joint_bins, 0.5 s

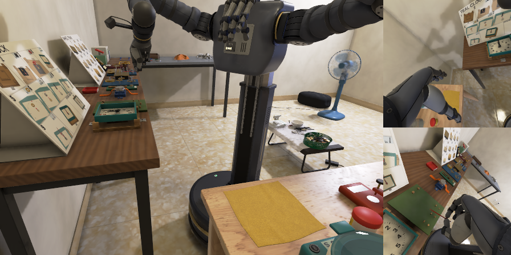R joints 118 27 -123 100 -69 106 -4, 465 -214 1013, 0 0 -100, -42 -91 0, 0, tips 17 35 106, 19 53 108, 6 43 68, -10 41 61, -21 39 55. L joints 105 52 -67 134 84 -103 79, 406 166 1152, 0 0 -100, -100 0 0, 96, tips 15 12 123, 21 -106 124, 4 -106 125, -13 -107 122, -28 -104 102. Torso joints 680. Base. Camera 962 519 1166, -68 -61 -40, -68 74 2

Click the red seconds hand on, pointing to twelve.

115 106 131 80 127 134 111 1 128 128 128 128 128 128 128 128 128 128 128 128 128 128 128 128 128 128 128 128 128 128 255 128 128 128 128 128 128 128 128 128 128 128 128 128 128 128 128 128 128 128
